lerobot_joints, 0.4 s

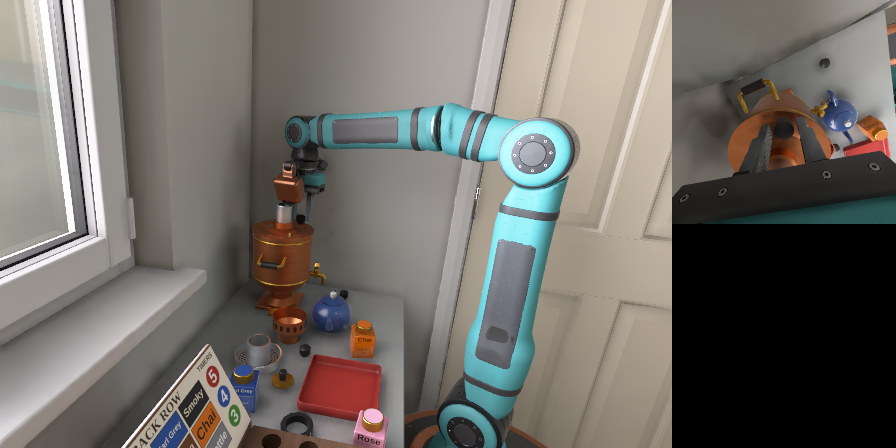R joints 0 -5 103 0 82 -106, 605 1 244, 0 0 -100, -96 -27 0, 34. Camera -66 806 558, 54 -79 -30, -81 -58 8
{"j1.pos": -0.1, "j2.pos": -5.1, "j3.pos": 102.6, "j4.pos": 0.0, "j5.pos": 82.4, "j6.pos": -105.6, "grip.pos": 31}

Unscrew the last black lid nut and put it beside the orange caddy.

{"j1.pos": -0.1, "j2.pos": -5.1, "j3.pos": 102.7, "j4.pos": 0.0, "j5.pos": 82.2, "j6.pos": -53.9, "grip.pos": 31}
